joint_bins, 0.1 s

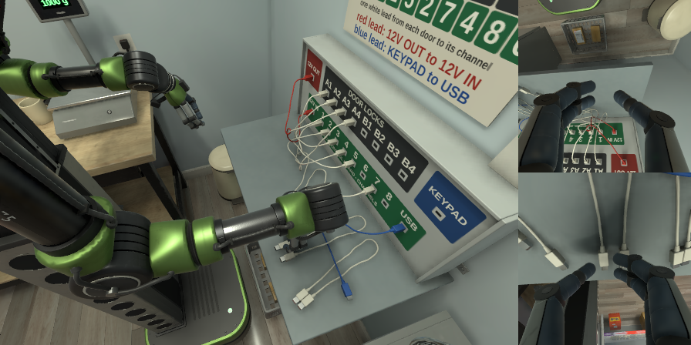R joints 1 -4 95 38 -100 92, 394 -170 49, -15 -5 -99, 7 -100 4, 24, tips 0 -21 145, 12 20 146, -12 20 147. L joints -10 -51 139 -42 -71 -76, 252 259 165, 37 -8 -93, 21 98 0, 24, tips 0 21 146, 12 -20 146, -12 -20 146. Torso joints 822. Base. Camera 267 -428 657, 16 62 -76, 95 -30 -5

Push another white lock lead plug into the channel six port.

128 127 129 128 128 128 47 128 128 128 128 128 128 128 128 128 128 128 128 128 128 128 49 128 128 128 128 128 128 128 128 128 128 128 128 128
